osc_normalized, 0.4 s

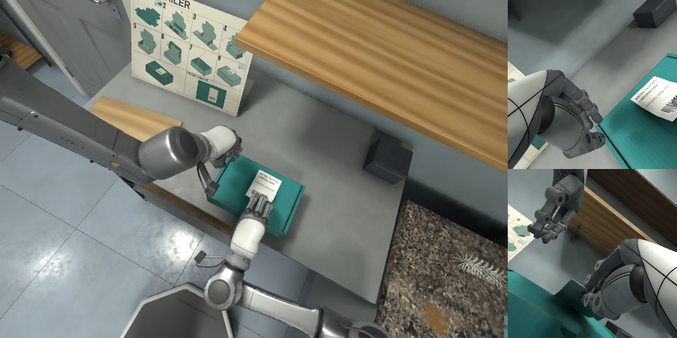R 589 -31 111, 87 1 -50, 50 0 87, 0, tips 18 47 133, 25 58 135, 7 58 134, -11 52 130. L 636 91 162, 8 -2 -100, -96 25 -8, 13, tips 16 -36 134, 25 -65 135, 6 -65 135, -12 -66 132. Base. Camera 390 -30 738, 41 7 -91, 43 -89 12

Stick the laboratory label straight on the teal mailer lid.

[0.001, -0.010, -0.006, 0.000, 0.000, 0.000, 1.00, 0.000, 0.005, 0.000, 0.000, 0.000, 0.000, 0.000, 0.000, 0.000, 0.000, 0.000, 0.000, 0.000, 0.000, 0.000, 0.000, 0.000, 0.000, 0.75, 0.000, 0.000, 0.000, 0.000, 0.000, 0.000, 0.000, 0.000, 0.000, 0.000, 0.000, 0.000, 0.000, 0.000, 0.000]
